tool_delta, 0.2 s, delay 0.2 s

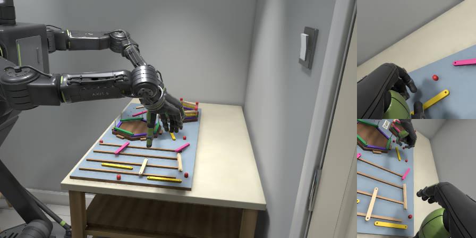R -38 381 913, 3 100 7, 44 -7 90, 96, tips 15 -12 123, 21 106 124, 4 106 125, -13 107 122, -28 104 102. L 0 488 1308, 0 100 -1, -98 0 -17, 8, tips 17 -30 106, 18 -63 108, 7 -43 74, -10 -40 66, -21 -39 59. Base. Camera 557, 2 34 94, 100 -5 0

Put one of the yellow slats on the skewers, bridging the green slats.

R501500499500500500500t500500500i500500500r500500500 L501497532500500498501t500500500i500500500m500500500l500500500 B500500500
